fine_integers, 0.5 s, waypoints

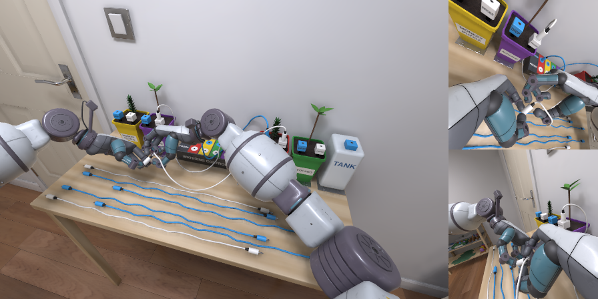R 745 315 117, -58 46 -67, 55 83 9, 14, tips 24 34 133, 26 82 135, 8 55 93. L 726 321 101, -27 -90 -35, -73 -5 68, 0, tips 22 -42 132, 27 -67 135, 9 -56 78. Base. Camera 334 -27 578, 74 18 -65, 25 -97 2
74467,31498,11725,-6361,-22563,-4032,1378,2405,3424,13328,2571,8208,13490,803,5478,9317,72578,32123,10114,16823,-9659,3073,0,2248,-4205,13243,2747,-6726,13545,881,-5621,7836,0,0,0

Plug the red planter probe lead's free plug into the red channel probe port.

74049,31893,11205,-6422,-21525,-4650,702,2405,3924,13328,2574,7736,13491,796,5443,9358,72577,32118,10108,16820,-9658,3073,0,2497,-4894,12985,2855,-6089,13212,883,-5620,7849,0,5,-3
